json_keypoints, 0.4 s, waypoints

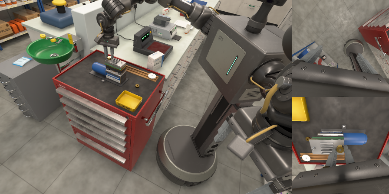R 648 -272 1048, 0 0 -100, 91 -42 0, 23. L 420 478 1255, 0 0 -100, 0 -100 0, 110. Camera 664 564 1576, -22 -66 -72, -97 21 10
{"right": {"points": [647.7, -271.9, 1167.8, 627.9, -263.2, 1047.8, 667.3, -281.3, 1047.8]}, "left": {"points": [420.5, 477.6, 1375.5, 420.5, 412.5, 1255.5, 420.4, 542.5, 1255.5]}}

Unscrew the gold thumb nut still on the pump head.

{"right": {"points": [647.5, -271.6, 1167.6, 621.1, -278.0, 1047.6, 674.2, -266.1, 1047.6]}, "left": {"points": [420.3, 478.1, 1375.6, 420.3, 413.0, 1255.6, 420.2, 543.0, 1255.5]}}
